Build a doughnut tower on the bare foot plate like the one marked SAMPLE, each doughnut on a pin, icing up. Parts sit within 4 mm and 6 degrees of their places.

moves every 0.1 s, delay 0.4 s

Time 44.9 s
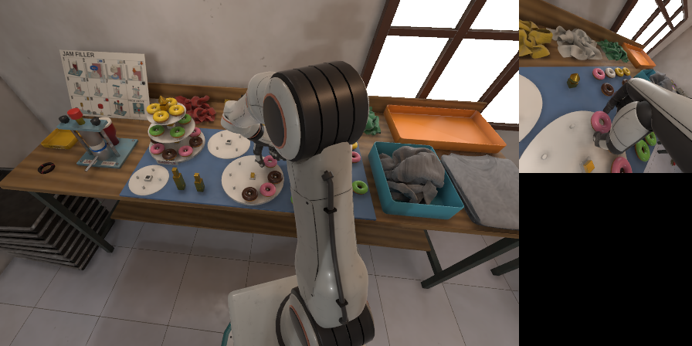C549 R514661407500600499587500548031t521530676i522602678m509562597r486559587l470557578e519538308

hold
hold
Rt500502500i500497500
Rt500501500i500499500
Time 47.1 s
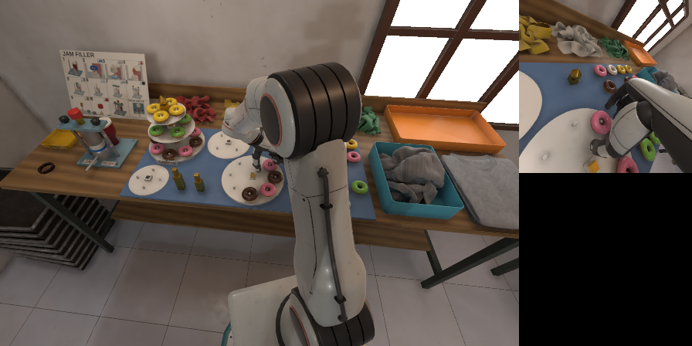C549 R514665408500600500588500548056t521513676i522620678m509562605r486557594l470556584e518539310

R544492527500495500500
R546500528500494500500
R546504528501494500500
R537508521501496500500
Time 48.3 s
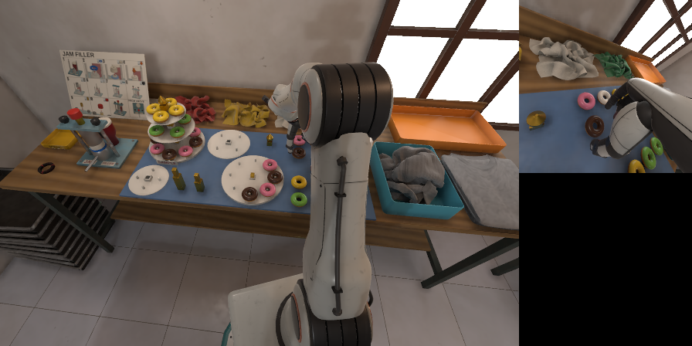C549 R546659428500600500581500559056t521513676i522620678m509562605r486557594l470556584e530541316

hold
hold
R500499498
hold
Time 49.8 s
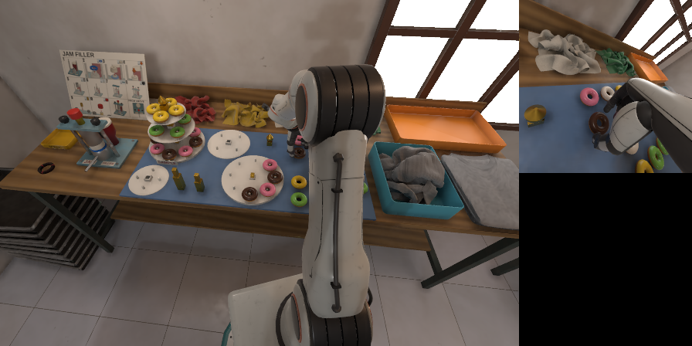C549 R546667427500600500581500559034t522528676i522605678m509562605r486557594l470556584e530544320

Rt500505500
Ri500496499m500500498r500501498l500500499
R501498499
R501492499r500501499
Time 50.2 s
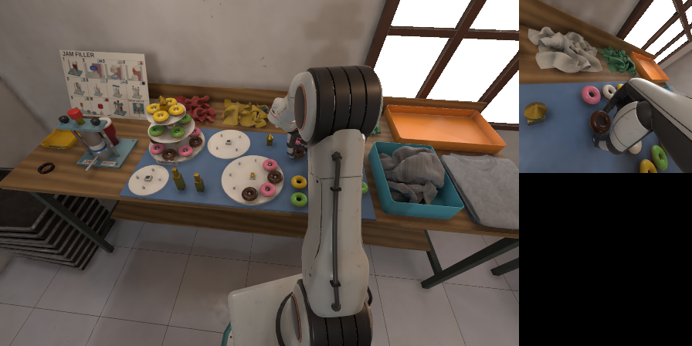C549 R546668428500600500581500559034t521527676i522603678m509562600r486557589l470557580e530544320

R499484499
R490474497500499500500
R479470495500498500500
R465474491500497500500
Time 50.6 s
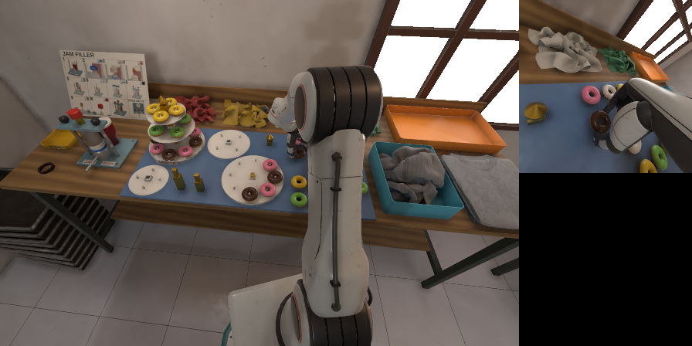C549 R546668427500600500581500559032t521529677i521603678m509562597r486558587l469557579e530544320

R455482488499496500500
R451489487499496500500
R450492487500495500500
R451495487500495501500
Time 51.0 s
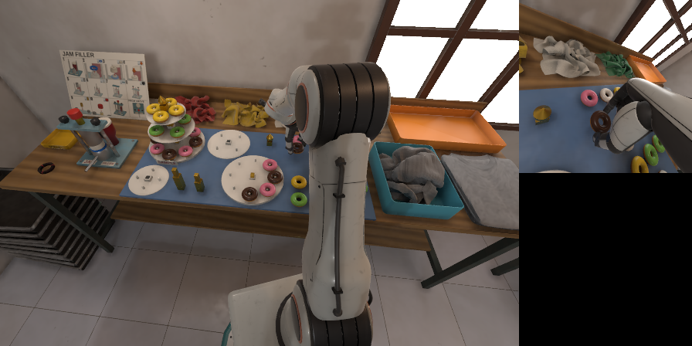C549 R542659426500600501580499560032t521529677i521602678m509562597r486559586l469557579e529540315

R455498488499496501500
R462501490499497501500
R469503492499498501500
R478505494499498501500
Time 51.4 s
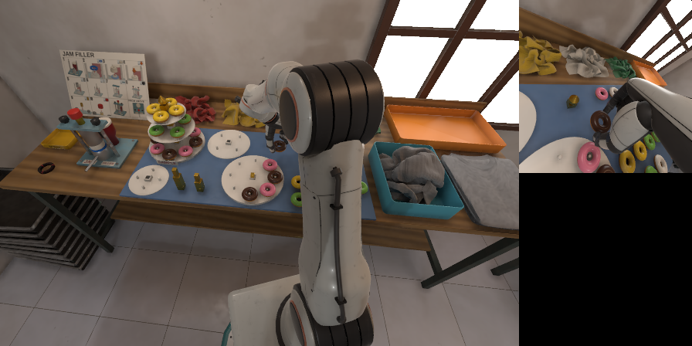C549 R518653421501600501575499566031t521529677i521602678m509562597r486559586l469557579e522538308

R485507495
R493506497
R498504498
hold
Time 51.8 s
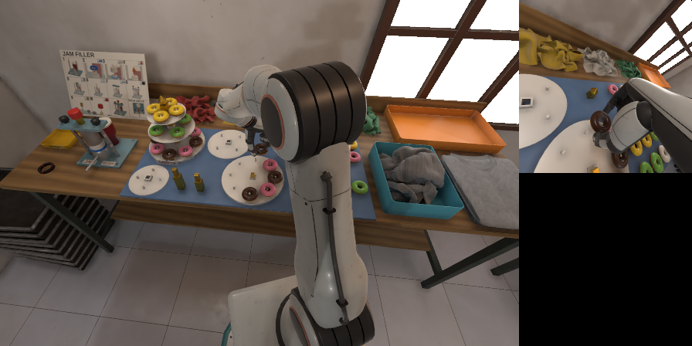C549 R502653417501600500573499568031t521529677i521602678m509562597r486559586l469557579e517539308

hold
hold
hold
hold
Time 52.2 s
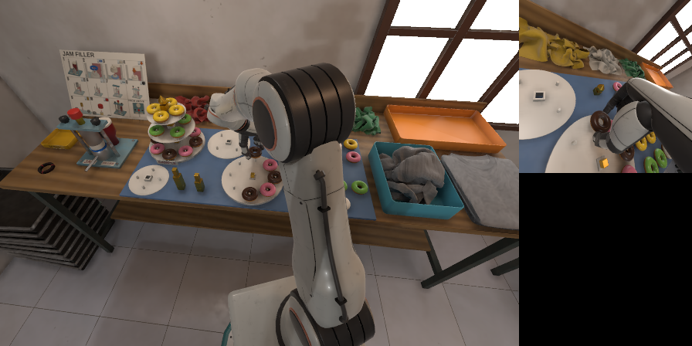C549 R499656416500600500572500569031t521530677i521602678m509562597r486559586l469557579e516539309

R502499500
hold
hold
hold
R501504498
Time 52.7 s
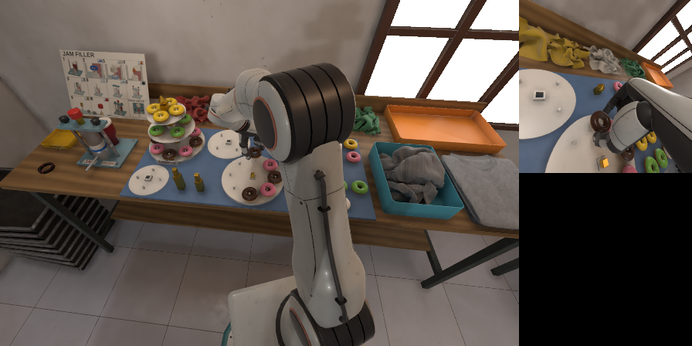C549 R500656416500600500572500569031t521530677i521602678m509562597r486559586l469557579e516539309

R502510498
R502513498t500504499i500497500l501500499
R501513498
R501512498
R501510499
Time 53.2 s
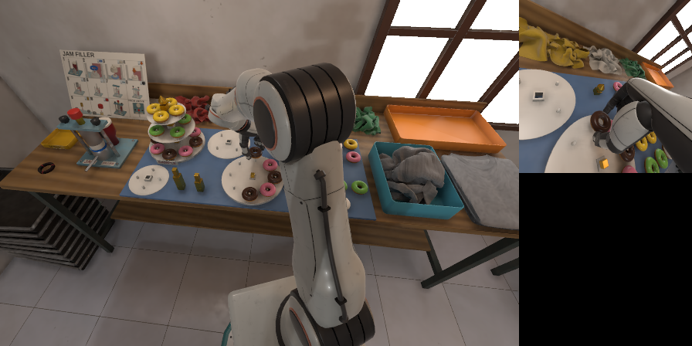C549 R500657416500600500572500569031t521530677i521602678m509562597r486559586l469557579e516539309

R501506499t501502500
R501504499m500500501r500500501l500500501
Rt500501500
Ri501498500m500500502r500500502l500500502
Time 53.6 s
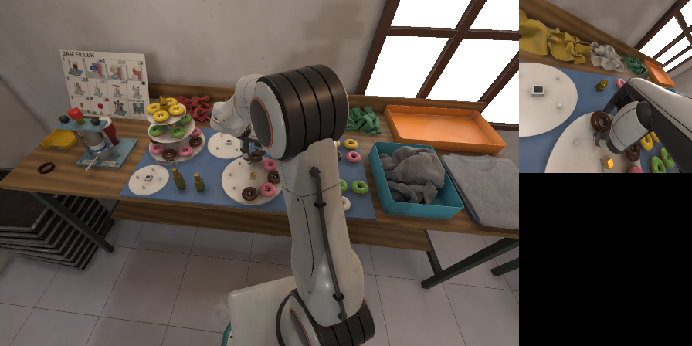C549 R500663415500600499572500569030t521531676i521602678m509562597r486559586l470557578e515541312

Rm500500502
Rt500501500m500500503r500499502l501499502
Ri500499500m500500502
Rt500501500m500500499r500500499l500500499
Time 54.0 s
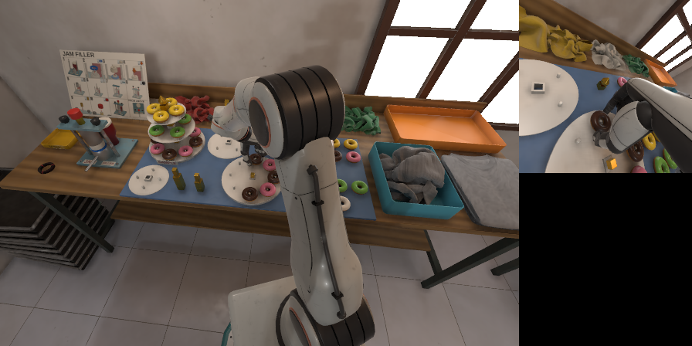C549 R500665415500600500572500569030t522530676i521602678m509562598r486558587l469557579e515541313

Rt500499500i500501500
Ri500501500
Rt500498500i500502500
Rt500497500i500503500
Rt500494500i500506500m500500501r500500501l500500501
Rt500490500i500511500m500500503r500500503l500500502
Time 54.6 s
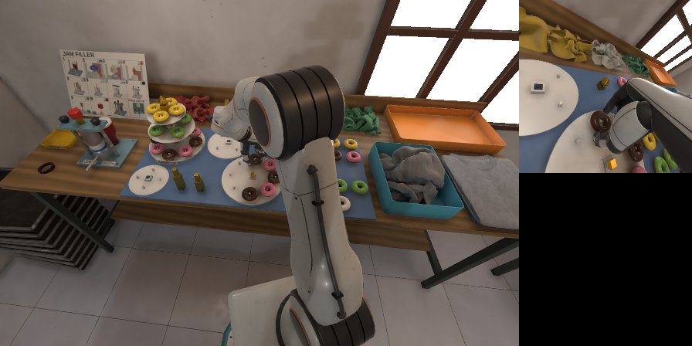C549 R500665415500600500572500569032t521529677i522603678m509562599r486558588l469556579e515541313

Rt500487500i500513500m500500505l501500502
Rt500491500m500500504r499500503l501500502
Rm500500503r499500503l501500502
Rl500500502
R500498499r500499502l500499502
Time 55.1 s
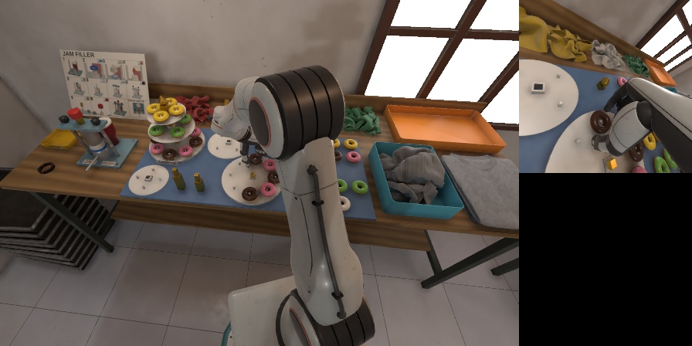C549 R500665415500600500572500569049t521518677i522615678m509561602r486558590l469556581e515541313

R500491500
R502484501
R511477506l501500500
R521475513
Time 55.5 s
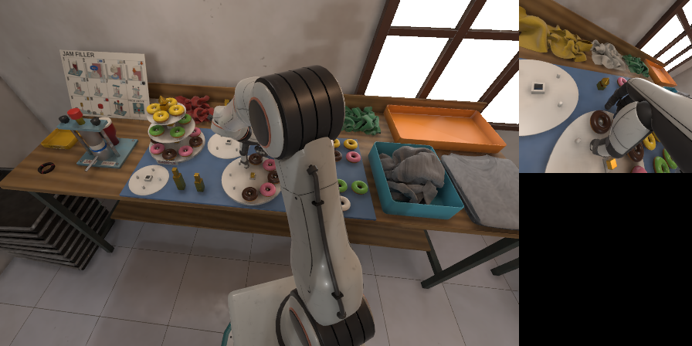C549 R500665415500600500572500569056t521513677i522619678m509561605r486558593l469556584e515541312

R532480521
R541488526
R545495528
R545497529
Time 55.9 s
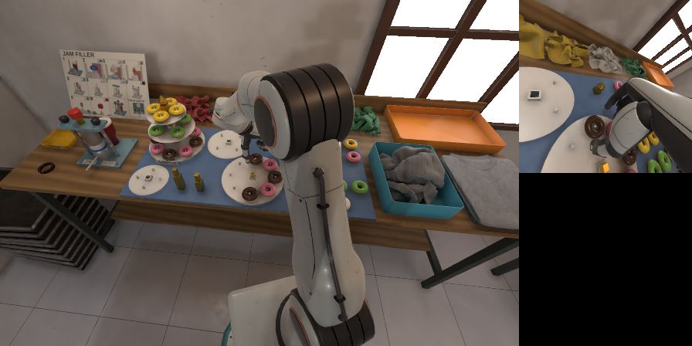C549 R504657418500600500572500569056t521513677i522619678m509561605r486557594l470555585e518539310

R544499528
R544501528
R545504528502500500500
R542506526
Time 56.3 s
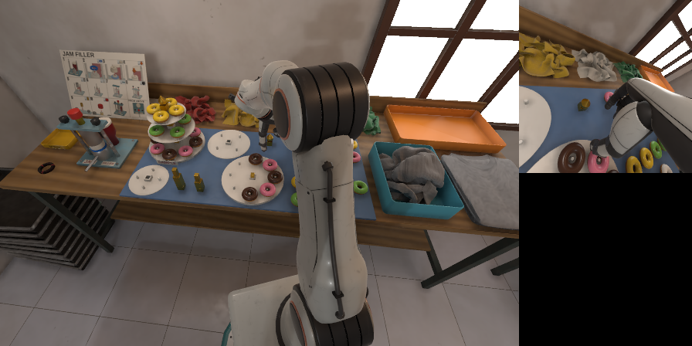C549 R523653431500600499572501569056t521513677i522619678m509561605r486557594l470555585e524542316

R533509521
R523510515
R512508508
R504504502
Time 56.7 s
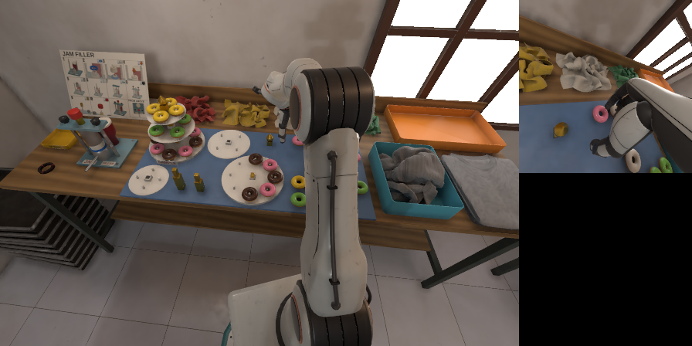C549 R542655443499600499572501569056t521513677i522619678m509561605r486557594l470555585e530547324

R500502499
hold
hold
hold
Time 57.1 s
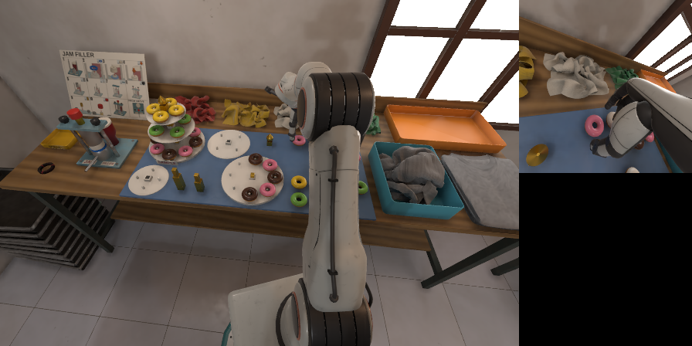C549 R548659447499600499572501569056t521513677i522619678m509561605r486557594l470555585e532550328

hold
hold
R499499499
hold
hold
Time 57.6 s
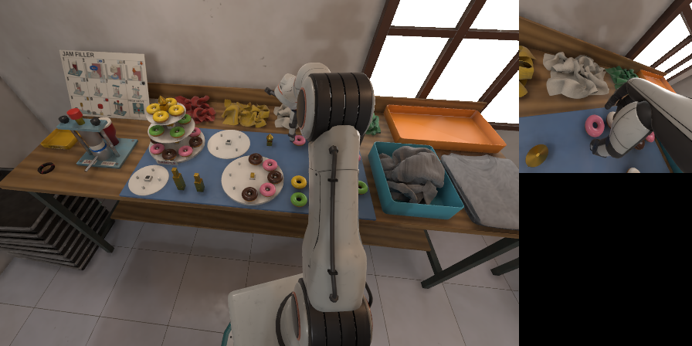C549 R548659447500600500572500569056t521513677i522619678m509561605r486557594l470555585e532550328

hold
R499507499t500506500i499495500
R499515499t500511500i499490500
R499518499t500512500i500489500
R500515500t500510500i500488500
R500510499t500507500i500494500
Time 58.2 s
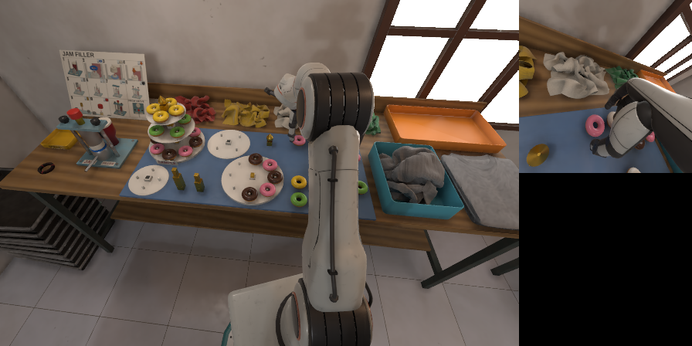C549 R548659447500600500572500569056t521513677i522619678m509561605r486557594l470555585e532550328

R501506499t500502500i500496500
Rt500499499i500496499
Rt500501499i501494499m500500497r500500497l500501498
Rm500500496r500500496l501500496
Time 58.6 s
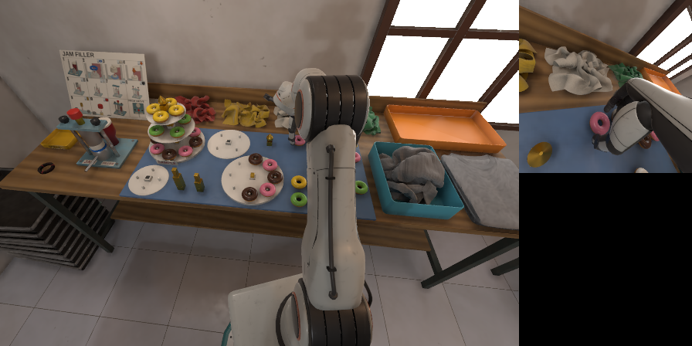C549 R548666447500600500572500569037t521526677i521607678m509561605r486557594l470555585e532552331

Rt500504500m500500496r500500496l501501496
Rm500500496r500501496l501501497
R500498499t501504500l500501497
R500491499m500501497r500501497
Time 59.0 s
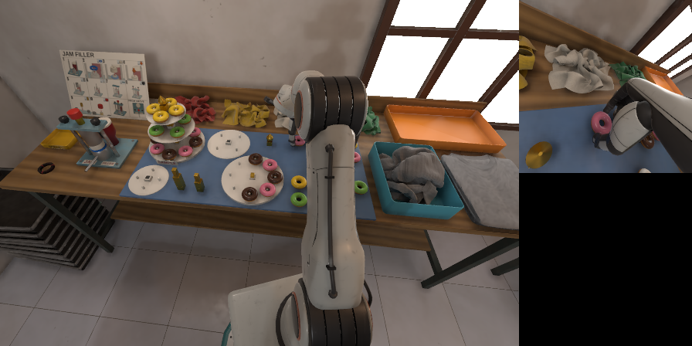C549 R548668447500600500572500569034t521527676i521602678m509561604r486557593l470556584e532553331

R498484498
R492476492
R484474483500499500500
R474478473500497500500
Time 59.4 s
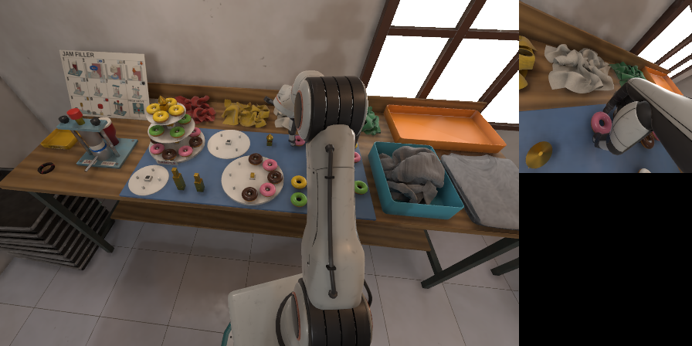C549 R548668447500600500572500569032t521528676i522602678m509561599r486558588l470557579e532553331

R467486466499496500500
R463491463499496500500
R462493462499496500500
R463495462499495500500
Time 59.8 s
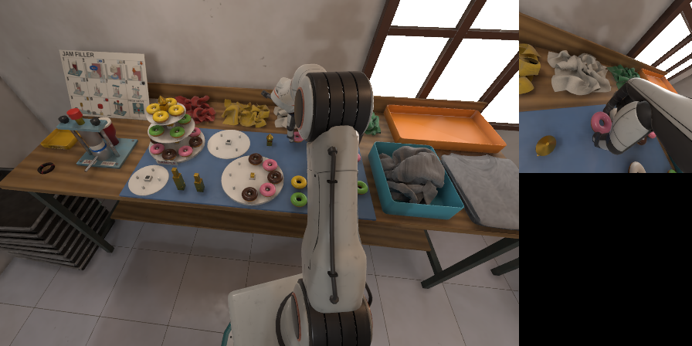C549 R543658443500600501571500570032t522528676i522601678m509562597r486558586l469557578e530545322

R463495462499495500500
R463496461499495501500
R463497462498495501500
R462498461498495500500
